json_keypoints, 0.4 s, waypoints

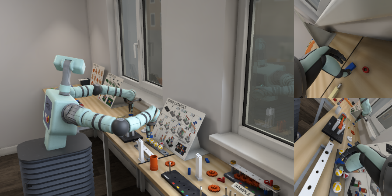R 521 -281 96, -3 -3 -100, 33 94 -3, 11, tips 14 29 104, 19 53 104, 4 52 103. L 694 386 39, 0 0 -100, -23 -97 0, 30, tips 12 -19 104, 18 -61 105, 3 -61 105. Base. Camera -231 -1771 816, 43 86 -27, 89 -46 -3
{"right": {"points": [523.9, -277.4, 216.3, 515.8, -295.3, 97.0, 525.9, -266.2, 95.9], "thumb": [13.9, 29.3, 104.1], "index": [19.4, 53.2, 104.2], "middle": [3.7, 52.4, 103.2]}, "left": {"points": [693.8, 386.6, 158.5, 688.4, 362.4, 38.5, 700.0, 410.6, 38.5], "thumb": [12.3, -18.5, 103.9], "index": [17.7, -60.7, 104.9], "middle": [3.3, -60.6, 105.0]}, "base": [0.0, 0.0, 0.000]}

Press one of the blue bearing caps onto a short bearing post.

{"right": {"points": [522.5, -176.6, 238.6, 508.9, -184.7, 119.2, 523.5, -171.1, 118.3], "thumb": [13.9, 44.4, 98.7], "index": [18.6, 45.8, 101.4], "middle": [3.9, 45.6, 100.5]}, "left": {"points": [693.5, 386.7, 158.3, 688.1, 362.4, 38.3, 699.7, 410.8, 38.3], "thumb": [12.4, -18.3, 103.9], "middle": [3.4, -60.7, 105.0]}}
